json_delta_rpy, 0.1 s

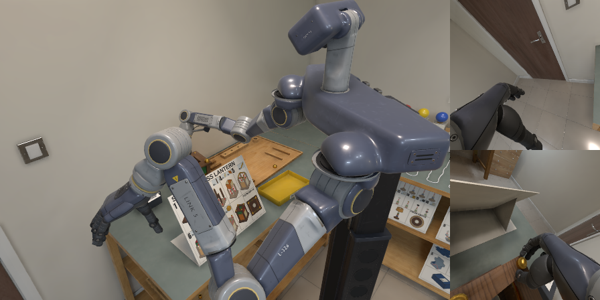R 487 -491 211, 0 0 -100, 36 93 0, 28, tips 15 25 125, 23 68 125, 6 68 125, -10 41 66, -21 39 60. L 536 209 504, 0 0 -100, -100 0 0, 96, tips 15 12 123, 21 -106 124, 4 -106 125, -13 -107 122, -28 -104 102. Base. Camera 338 689 963, -3 -87 -49, -100 6 -4

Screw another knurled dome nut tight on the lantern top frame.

{"right": {"rotation": {"roll": -0.1, "pitch": -0.1, "yaw": 1.7}, "grip": 0.18}}
